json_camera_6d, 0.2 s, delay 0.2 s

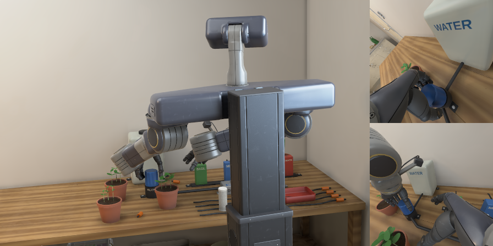R 18 167 2107, -67 74 4, -17 -20 96, 96, tips 15 -12 123, 23 106 124, 6 106 125, -9 40 66, -21 39 59. L -138 217 2149, 14 97 19, 96 -8 -28, 65, tips 15 -7 125, 21 -87 126, 4 -87 126, -12 -86 122, -27 -86 110. Base. Camera 754, -5 -98 -21
{"right": {"position": [0.018, 0.167, 2.107], "rotation": [-0.721, -0.639, -0.266, -0.174, -0.204, 0.963], "gripper": 0.096, "thumb": [0.015, -0.012, 0.123], "index": [0.023, 0.106, 0.124], "middle": [0.006, 0.106, 0.125], "ring": [-0.009, 0.040, 0.066], "little": [-0.021, 0.039, 0.059]}, "left": {"position": [-0.138, 0.217, 2.149], "rotation": [0.261, -0.218, 0.940, 0.955, -0.080, -0.284], "gripper": 0.065, "thumb": [0.015, -0.007, 0.125], "index": [0.021, -0.087, 0.126], "middle": [0.004, -0.087, 0.126], "ring": [-0.012, -0.086, 0.122], "little": [-0.027, -0.086, 0.110]}, "base": [0.000, 0.000, 0.000]}

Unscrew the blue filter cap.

{"right": {"position": [0.018, 0.167, 2.107], "rotation": [-0.722, -0.639, -0.266, -0.174, -0.204, 0.963], "gripper": 0.096, "thumb": [0.015, -0.012, 0.123], "index": [0.023, 0.106, 0.124], "middle": [0.006, 0.106, 0.125], "ring": [-0.010, 0.040, 0.066], "little": [-0.021, 0.039, 0.059]}, "left": {"position": [-0.136, 0.217, 2.148], "rotation": [0.931, -0.127, 0.343, 0.355, 0.087, -0.931], "gripper": 0.063, "thumb": [0.015, -0.008, 0.125], "index": [0.021, -0.086, 0.126], "middle": [0.004, -0.086, 0.126], "ring": [-0.012, -0.086, 0.121], "little": [-0.027, -0.089, 0.109]}, "base": [0.000, 0.000, 0.000]}
